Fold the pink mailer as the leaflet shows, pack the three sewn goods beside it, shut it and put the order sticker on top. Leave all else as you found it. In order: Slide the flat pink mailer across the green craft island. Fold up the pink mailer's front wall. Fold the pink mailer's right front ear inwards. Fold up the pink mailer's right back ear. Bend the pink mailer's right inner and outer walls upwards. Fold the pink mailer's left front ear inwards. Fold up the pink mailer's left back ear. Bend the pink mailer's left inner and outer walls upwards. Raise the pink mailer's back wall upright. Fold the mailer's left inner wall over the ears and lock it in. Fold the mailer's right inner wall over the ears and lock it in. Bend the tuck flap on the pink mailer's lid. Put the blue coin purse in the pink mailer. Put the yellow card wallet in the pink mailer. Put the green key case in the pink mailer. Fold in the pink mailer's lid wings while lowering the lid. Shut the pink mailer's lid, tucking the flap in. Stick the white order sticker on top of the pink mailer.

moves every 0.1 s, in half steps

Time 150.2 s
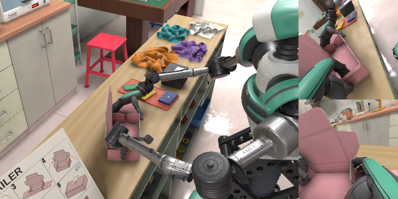C536 R483707497496558418400500505096t515477617i522614620m504613622r488607621l472605601e590677560 L485708447499600499497499400006t515463623i523442624m506442624r490456556l478458551e545645371

Lt500491497
hold
L501512496
Lt500492498m499500500
L501514496
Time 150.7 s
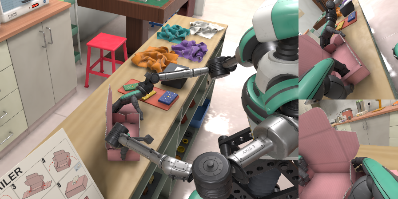C536 R483707497496558418400500505096t515477617i522614620m504613622r488607621l472605601e590677560 L485708447499600499498499400007t515463623i523441624m506441624r490456556l478458551e545645371

hold
L501514496i500501500
Lm500501499
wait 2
L500510500486498496500t500488496i500502499m500502500l501500501
Rt497500500i499498501l500498501 L501506504474498497500t502478490i499508497m500507497r500501501l501501501
Rt500499500i500499500l500500501 L498504506478500498500t503471485i498512495m500511495
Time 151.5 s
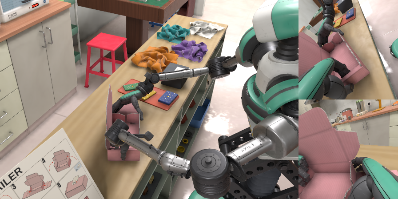C536 R483707497496558419400500505096t514477617i521614620m504613622r488607621l472605602e590677560 L485709446499600490498490400005t515462623i523441624m506442624r490456556l478458551e543644373

Ri501500500r500501500l500501499 L499504504490500499500m499512494r500501501
Rt501499499i501501499m500502499r500502499l500503498 Lt503471486i498513495
Rt501499499i501502499m500503498r500503499l500503498 Ll500499500
Rt504497498i500503498m500503498r500503498l500503498
Rt503495495i500506495m500506495r500507495l500507495 Lt503471485m500512494r500500499
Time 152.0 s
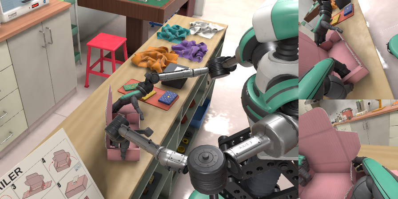C536 R483707497496558418400500505096t516474616i522617618m504616620r488610620l472608600e590677560 L485709447499599486498486401004t515461623i523442624m505443623r490457556l478458551e542643374

Rt499494494i500507494m500508494r500512492l499510492
Rt495496496i500505496l499509492
Rt498498499m500503498r500508495l499506495
R499498504t499500500i499500500
R502488517t501502502
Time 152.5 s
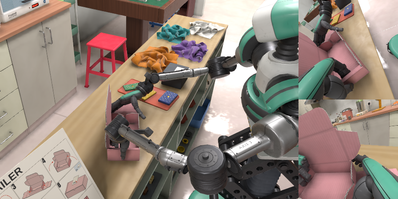C536 R483707497496558418400500505096t514468611i522623613m504623614r487623612l471619590e590677560 L485709447500599486498486401004t515461623i523442624m505443623r490457556l478458551e542643374

R503476536500498500500
R504460555500494500500t501502502
R505444567500492500500
R506430570500492500500
R506426564498492499500
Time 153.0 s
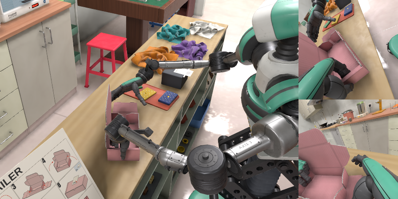C536 R484696510499558418400500501096t515470613i521623613m504623614r487624611l471619590e592671567 L485709447500599486498486401004t515461623i523442624m505443623r490457556l478458551e542643374

R504438549
R503454536500496500500
R501474519
R500490506
hold
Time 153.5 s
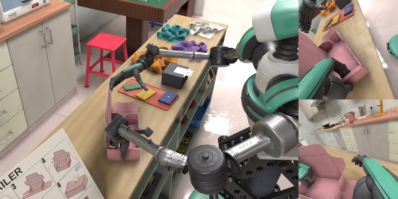C536 R485686518502558418400500498096t515470613i521623613m504623614r487624611l471619590e592667570 L485709447500599486498486401004t515461623i523442624m505443623r490457556l478458551e542643374

hold
Ri500499501
Rt500504503i501496504m500497502r500492503l500499501
Rt501509506i502490508m501492506r500459505l500483511
Rt500514508i502486509m502487509r501424481l505442512
Rt499514507i502488507m502486508r502431458l508424485
Rt501509504i501492504r500462453l507443457
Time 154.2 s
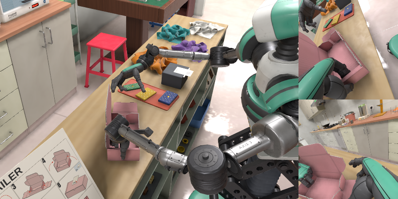C536 R485686518502557418400500498096t515483621i523610623m506611623r489549595l476561601e592667570 L485709447500599486498486401004t515461623i523442624m505443623r490457556l478458551e542643374

Rt501504502r501491473
Rt500501501m500499501r501499490l500498480
Rl500501495
R499502502501496502500t500505501i500495501m500494500 L501502498500502500500
R501504504504492507500t500507501m500495500 L500502494500506500500
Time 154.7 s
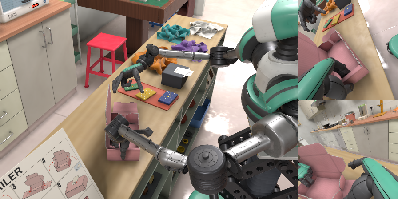C536 R485686518502558418400499497096t515488623i524604625m506605625r490540567l478539560e592667570 L485709447499599486498486401004t515461623i523442624m505443623r490457556l478458551e542643374

R504508507506486516500t500507501i500495500m500495500 L499502489500512500500
R506512510508480523500t500506501i500495500m500494500 L496502484498516499500
R507516514512476526500t500503501i500495500 L496502484498518499500
R507516514513474528500i500494500m500494500 L495502486500514500500
R507514514513474528500i500494500m500494500 L498502491500510500500e497494503
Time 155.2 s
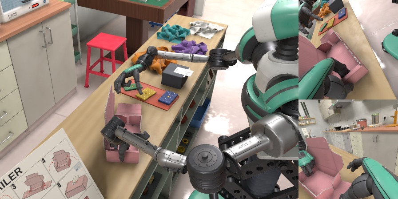C536 R487689522504565424404481479085t515496625i523595625m506596625r490540567l478539560e591670567 L484709444498599487486486402004t516461623i523441624m505443623r490457556l478458551e542643375

R507516512513474528500i500494500m500494500 L500502494
R507514514513474528500t500496499i500494500m500495500
R507516514511474528500t500494499i500494500m500495500
R507516514511474528500i500494500m500495500
R507516512513474528500i500494500m500495500
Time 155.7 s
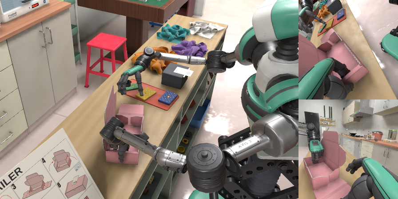C536 R488693525504573432417464457080t515492624i523586625m506588625r490540567l478539560e588671564 L484709443497599487484486402004t515461623i523441624m505443623r490457556l478458551e541643375

R507514512513474528500i500495500m500495500
R507516512513474528500i500495500m500495500
R507516512513474528500i500495500m500495500
R507514514513474528500i500495500m500495500
R507516512513474528500i500495500m500495500
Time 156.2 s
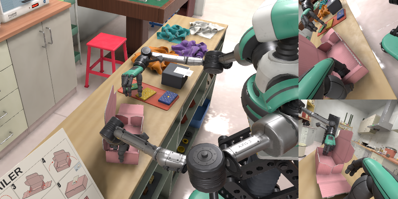C536 R490698529498581442443451434072t515491624i523577625m506579625r490540567l478539560e584671562 L484709443497599487484486402004t515461623i523441624m505443623r490457556l478458551e541642375

R507516512513474528500i500495500m500495500
R507516512513474528500i500496500m500496500
R507516512513474528500i500496500m500496500
R507514512510476523500i500496500m500496500
R506510510509482519500i500496500m500496500
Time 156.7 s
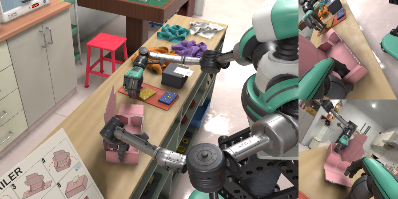C536 R492702533490586450472449419065t515491624i523570625m506572625r490540567l478539560e580669561 L484709443497599487484486402004t515461623i523441624m505443623r490457556l478458551e541642375

R503506505505488512500i500496500m500496500
Ri500496500m500496500
R500500500i500496500m500496500
Ri500496500m500496500
Ri500496500m500496500
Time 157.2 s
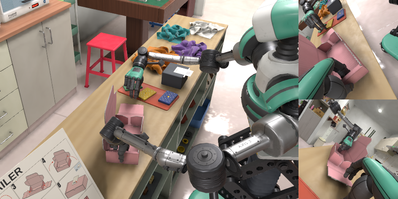C536 R492703533488586451479450416059t515491624i523564625m506566625r490540567l478539560e579669561 L484709443497599487484486402004t515461623i523441624m505443623r490457556l478458551e541642375

Ri500495500m500496500
Ri500495500m500496500
Ri500495500m500496500
R501498498i500495500m501496500
Ri500495500m501496500
